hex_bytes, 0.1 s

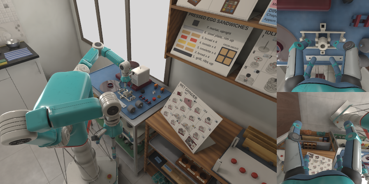R -100 640 461, 0 100 0, -7 0 100, 126, tips 0 -73 123, 72 0 123, 0 72 123, -72 0 123. L -107 936 1230, 0 100 -1, 100 0 -4, 59, tips 0 36 123, 36 0 123, 0 -36 123, -36 0 123. Base. Camera 1035, 0 63 78, 100 0 0

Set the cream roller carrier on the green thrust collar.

8008008008008008000008008008008008008008008008008008008007FE7FD8718017FF80E9BA800800800800800800800800800800800800800800800
